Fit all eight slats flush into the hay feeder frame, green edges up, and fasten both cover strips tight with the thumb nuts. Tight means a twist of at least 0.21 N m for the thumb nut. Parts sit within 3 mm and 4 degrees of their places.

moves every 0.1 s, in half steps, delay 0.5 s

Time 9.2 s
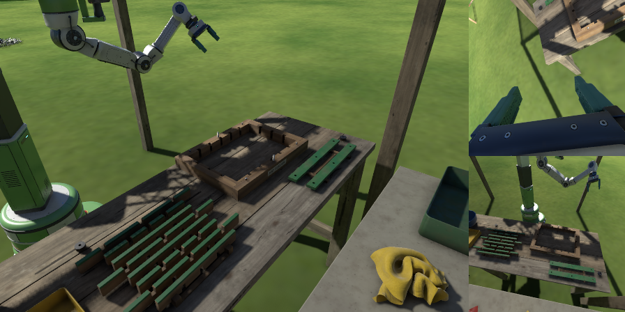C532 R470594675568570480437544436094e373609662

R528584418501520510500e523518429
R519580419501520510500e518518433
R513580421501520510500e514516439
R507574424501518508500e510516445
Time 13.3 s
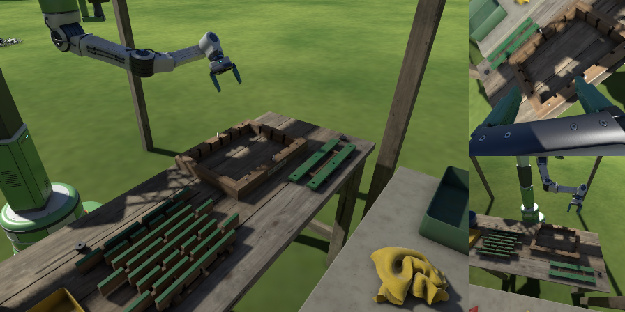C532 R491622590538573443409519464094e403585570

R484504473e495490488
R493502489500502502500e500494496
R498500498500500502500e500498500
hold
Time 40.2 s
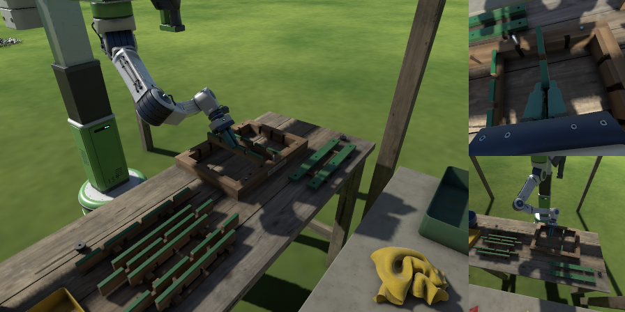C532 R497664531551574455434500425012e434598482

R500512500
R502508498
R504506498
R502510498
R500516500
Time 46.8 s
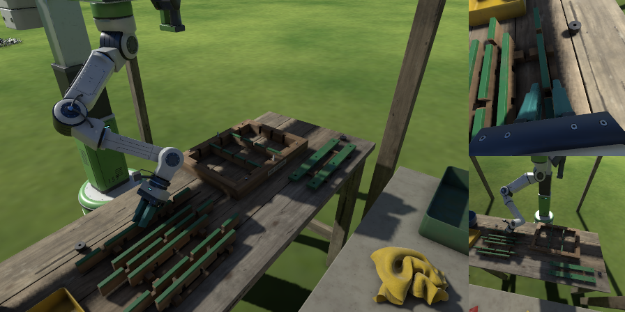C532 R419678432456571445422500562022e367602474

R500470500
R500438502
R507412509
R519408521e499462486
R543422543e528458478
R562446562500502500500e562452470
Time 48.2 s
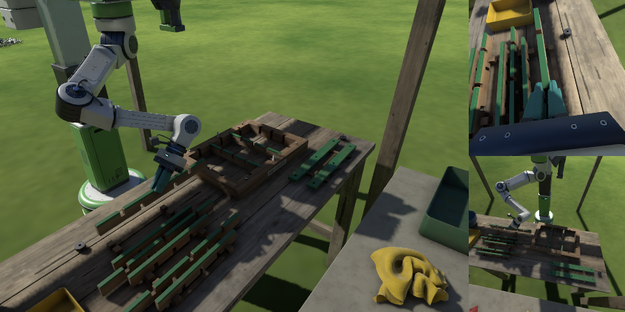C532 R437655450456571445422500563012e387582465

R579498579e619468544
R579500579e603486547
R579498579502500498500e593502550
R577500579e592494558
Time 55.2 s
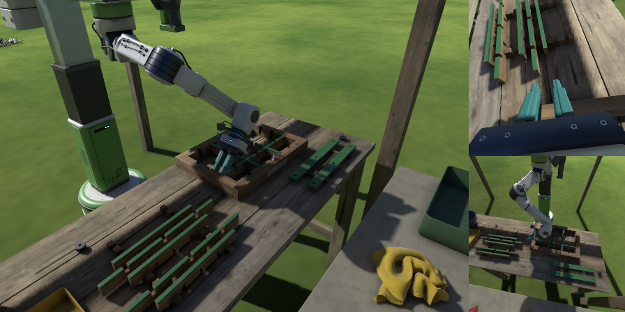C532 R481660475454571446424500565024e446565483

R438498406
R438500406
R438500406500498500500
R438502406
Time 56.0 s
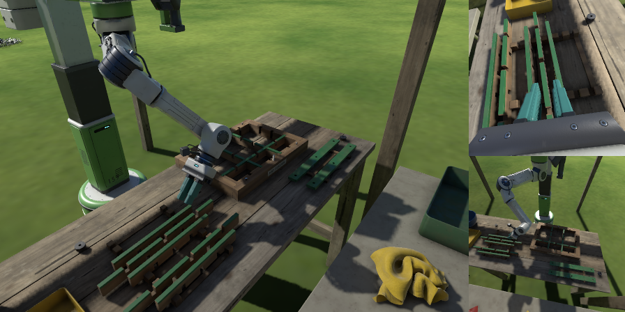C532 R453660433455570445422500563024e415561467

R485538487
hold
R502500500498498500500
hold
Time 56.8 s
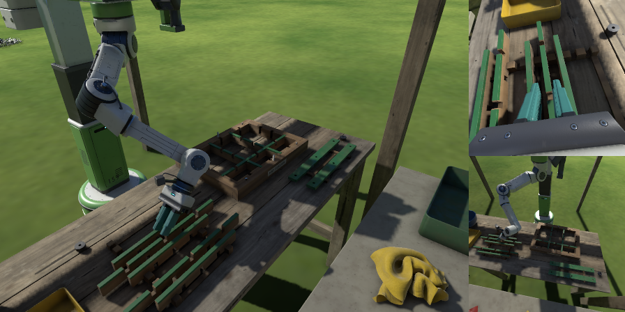C532 R441669414455570444422500563024e397583466

R500534500e493544514
R498520500e493532510
hold
hold
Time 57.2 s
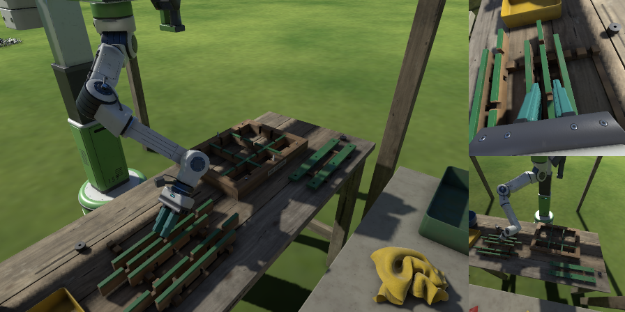C532 R441673414455570444422500562024e397586466

R500500502500500500476
hold
hold
R500500500
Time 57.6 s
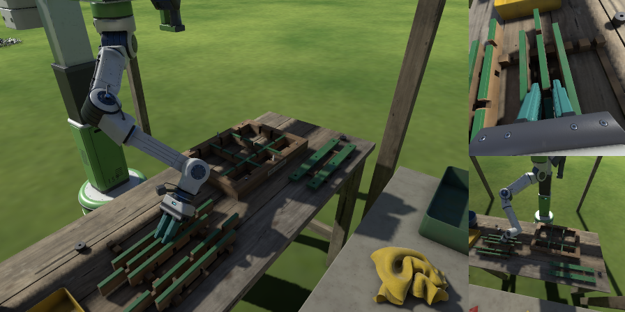C532 R441678414455570444422500562024e397592468

hold
hold
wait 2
R500470500
R500438502
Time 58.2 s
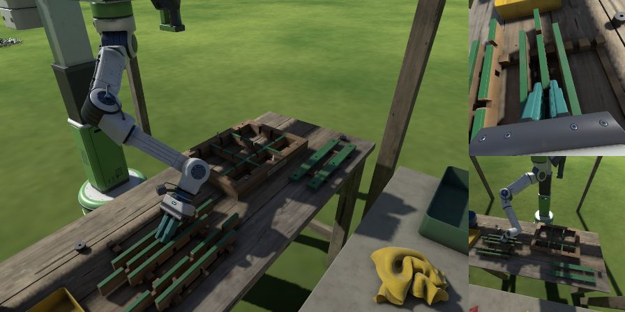C532 R441677414455570444422500562012e397592468

R505408510
R514406529e487440485
R528422556
R539448581500502500500
R548474597
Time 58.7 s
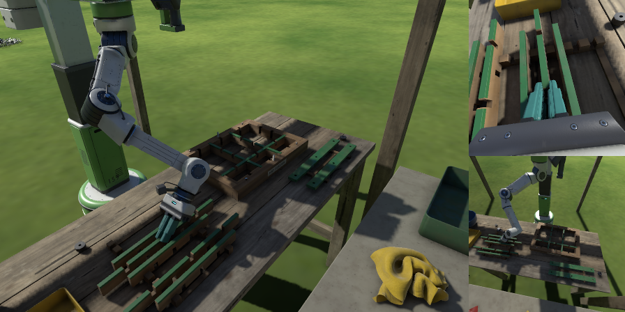C532 R441676414456570444422500562012e396591468

R551490602502502500500e546506505
R551498604e562484504
R551498604e582464507
R551500604500502500500e587452512
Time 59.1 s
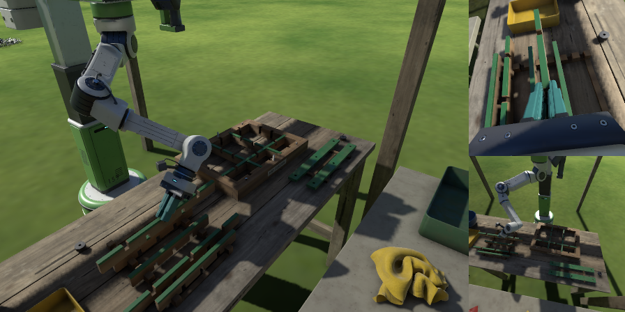C532 R444658420456570444422500562012e393580465

R551500604e595458520
R549500603e590472526
R549498601e584474530
R549500601502502500500e586484536
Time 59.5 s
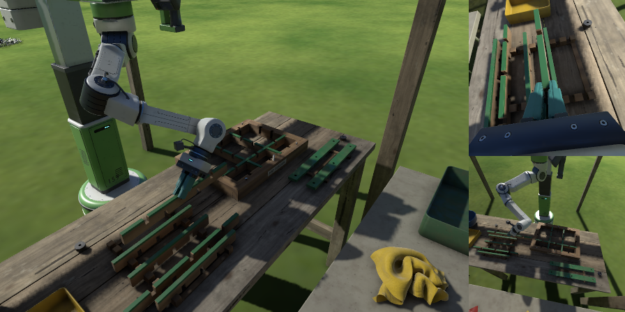C532 R455655443455571445422500563012e406577466

R551498602e589484544
R551498604e587484550
R551500604500502498500e583492554
R549500601e582488560
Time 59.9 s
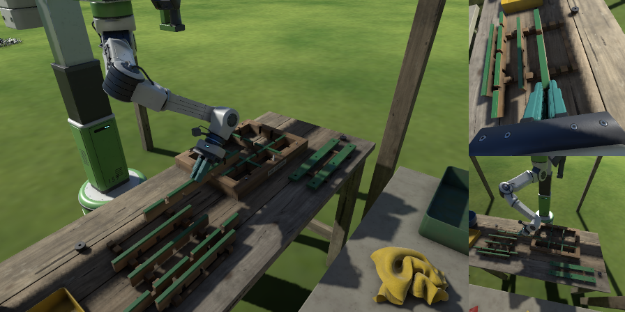C532 R466655465455570445423500564012e425570471

R549498601e580494565
R551496602e572504567
R551498604502502500500e569504573
R549502601e569496581
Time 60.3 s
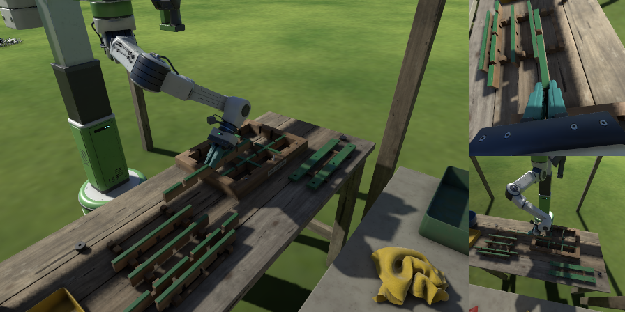C532 R476655486454571446424500564012e443568481

R551498602e563502582
R549500601500500498500e553514580
R549502601e545522579
R548512597e542526587
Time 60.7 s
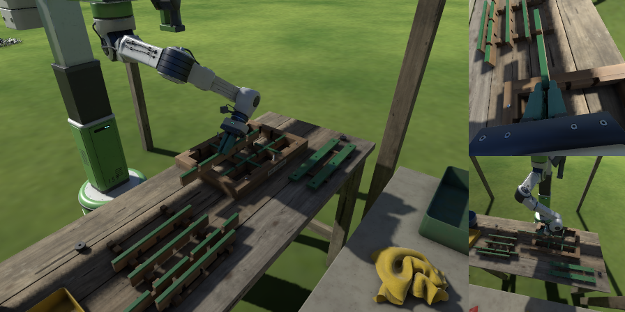C532 R486655505454571446424501565012e455567491

R542526589502502500500e536532587
R526540556e520538559
R509544521e506536528
R500530500
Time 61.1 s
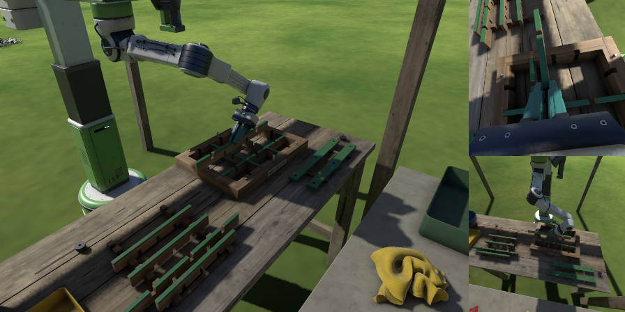C532 R496655526454571447425500566012e468569508

hold
hold
hold
R498504498
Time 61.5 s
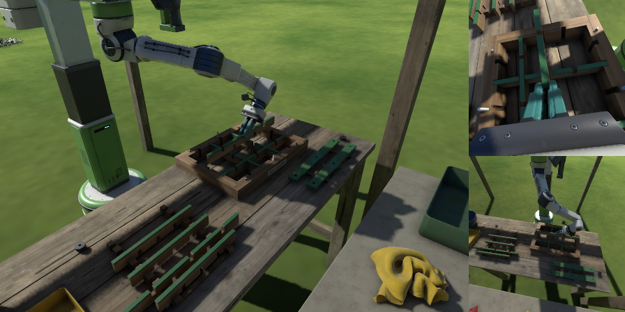C532 R505660543453572448425500567012e476575524

R498508498
R498512498
R500512500
R498510498
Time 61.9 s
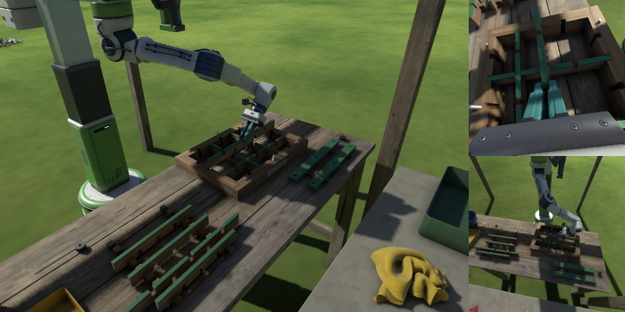C532 R505664543454572448425500567012e475578525

R496508498
R496508498
R500514500
R500524500498500500500
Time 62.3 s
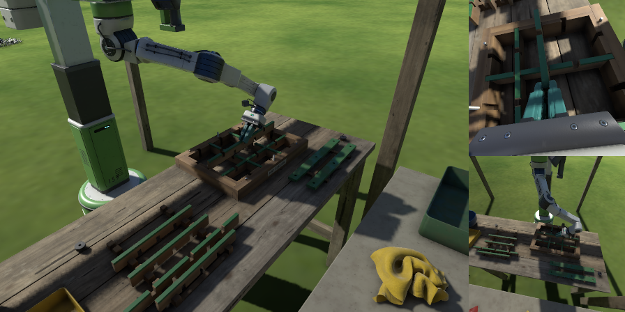C532 R505666543454572448425500567012e475579525

R500530502496500502500
R500532502
R502530500498500502500
R500522498
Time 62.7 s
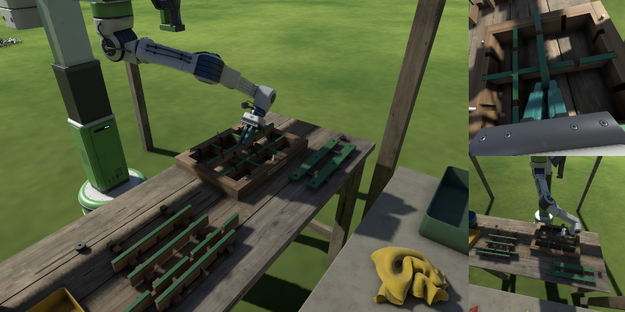C532 R504668543454572448425500567012e475581526

R500512500
hold
hold
R500502500500500500512
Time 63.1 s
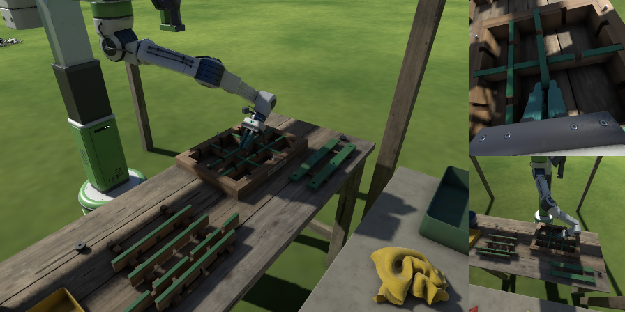C532 R504675543453570447425500567012e475586529

hold
hold
hold
hold
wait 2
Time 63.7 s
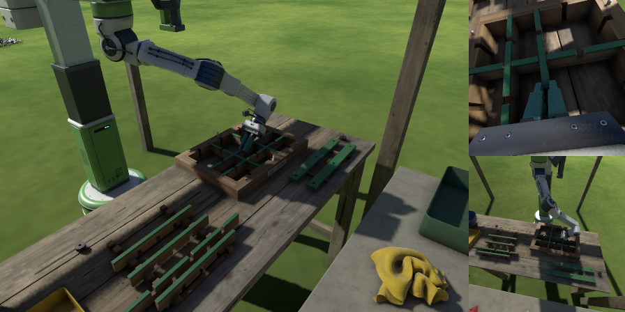C532 R504677543453570447425500567012e475588531

hold
R498464500e505470486
R497432492e506446470
R492418465e496434446
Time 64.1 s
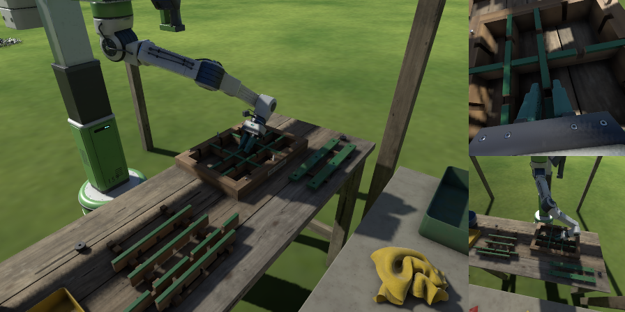C532 R505677543453570447425500567024e475589531

R482428437e483442427
R476450412500498500500e471454416
R471472398e467466420
R469488392e463476425
R469494390e459478429
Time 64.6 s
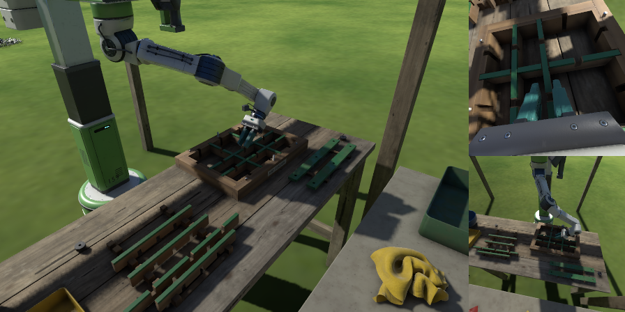C532 R504669541453570446425500566024e476583528

R469500392e454482433
R469500392e456482439
R469500392498498500500
R469500392
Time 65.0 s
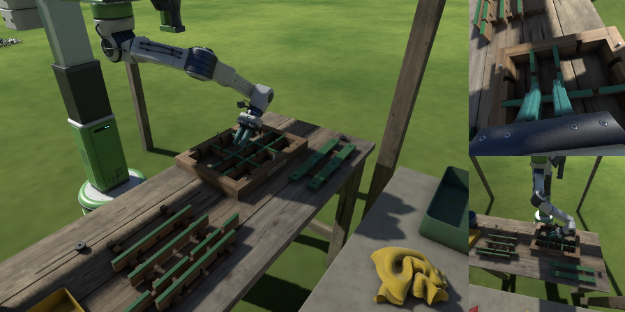C532 R499660523454570446424500565024e470573512

R469498392500498500500
R469498392e455486455
R469498392e458482461
R471498392500498500500e454492461
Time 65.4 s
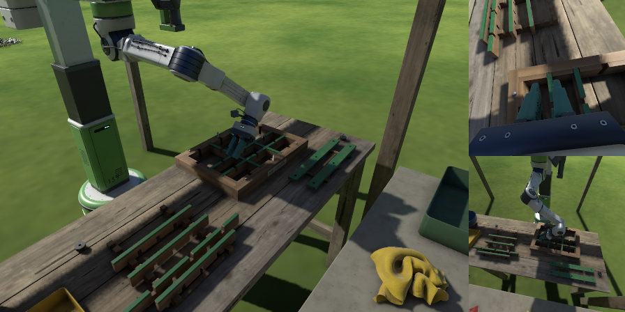C532 R492660500453570446424500566024e461568497

R469500392e443514456
R469500392
R469498392e444520464
R469498392498498500500e446524468
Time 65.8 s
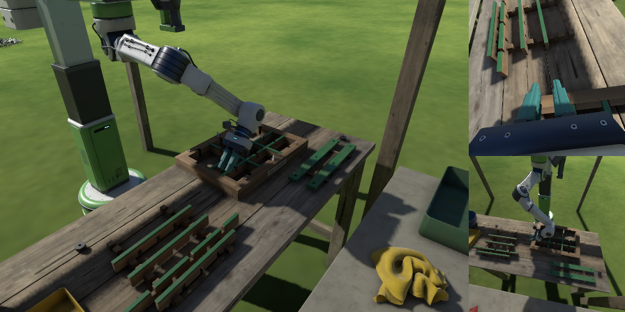C532 R486659478454570445424500565024e450566487

R469500392e446530472
R469500392e449532477
R469498392500498500500e455536481
R469498392e461532487
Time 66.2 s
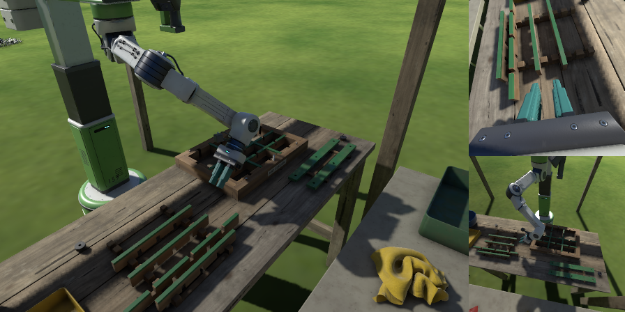C532 R479659452454570445423500564024e437567476

R469500392e470528494
R471504394498498498500e480536497
R471514394e492540505
R472526402500498500500
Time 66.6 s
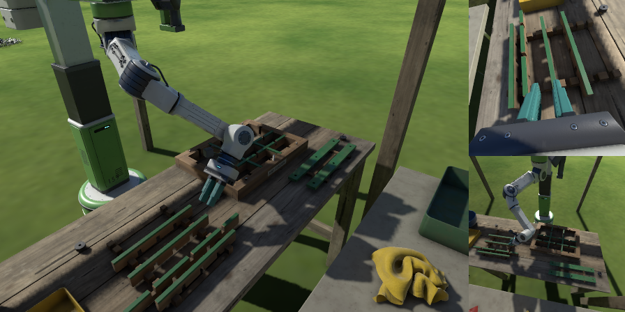C532 R473659432454570445423500564024e428572472

R483538431
R492548465498498500500e522562528
R501534488e511546519
R502516498
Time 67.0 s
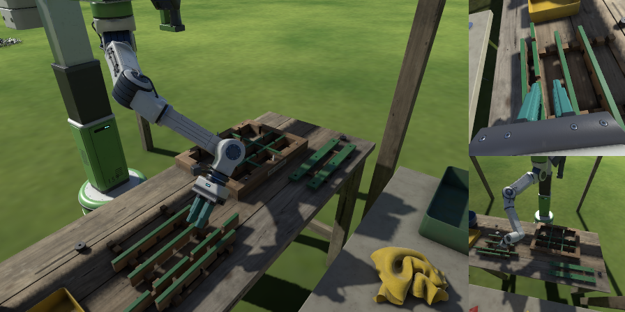C532 R467660409455570444422500563024e422579471

hold
R502500502
hold
R500508500
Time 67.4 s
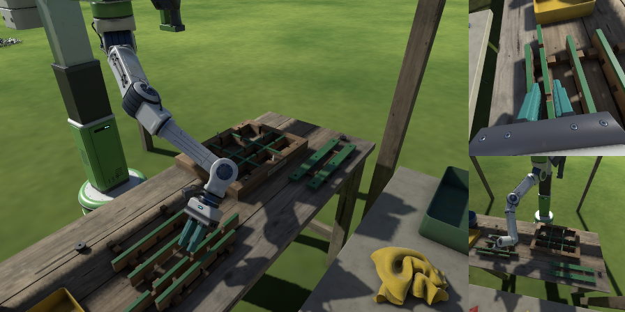C532 R463668397455569444422500563024e426590475

R502528500
R502540500
R500538500
R500526500
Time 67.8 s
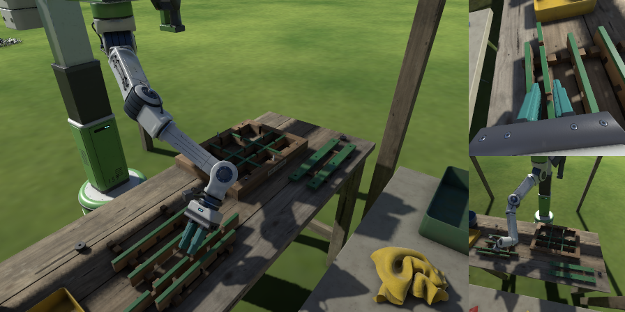C532 R463669397455569444422500562024e426593476

R500514502
hold
hold
R500498500500500500476
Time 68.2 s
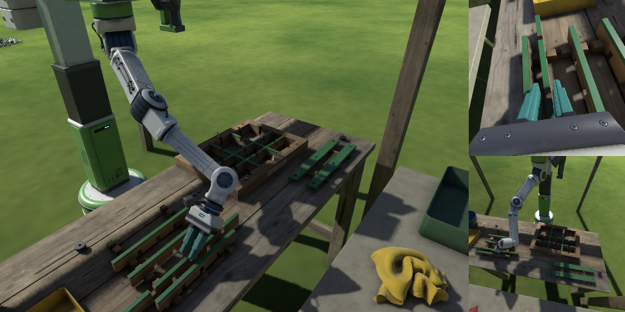C532 R463675396455569444422500562024e429597479

hold
hold
hold
hold
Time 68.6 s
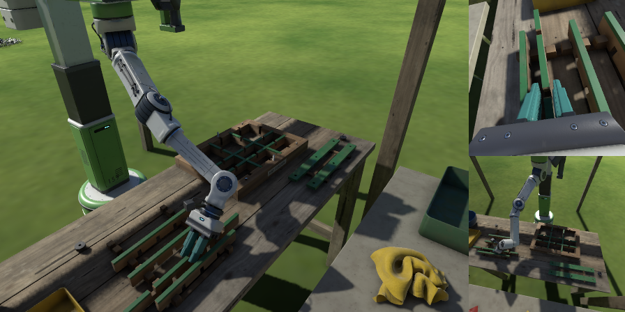C532 R463677396455569443422500562024e432601482

hold
hold
hold
R500468500
R502434502
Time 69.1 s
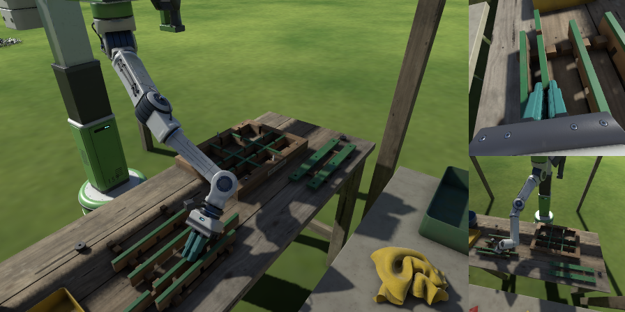C532 R463677396455569443422500562012e432600482

R501406512e444418444
R506404536e445416450
R510422567e452430463
R516450593502502500500e465454478
R519476609e479476489
R518490615e488492495
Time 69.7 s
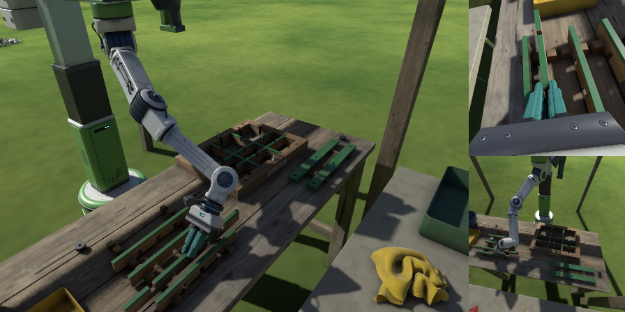C532 R463671397455569443422500562012e428595478

R520498618500502500500e502500500
R520500618e508508505
R520498618502502500500e518506507
R520498618e534480508
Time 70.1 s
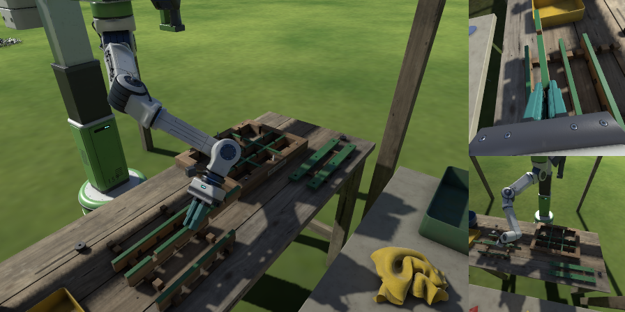C532 R466656409456570444422501562012e418581469

R522500616e555464514
R522500616500502500500e559460518
R520498618e567462524
R520500618e570464531
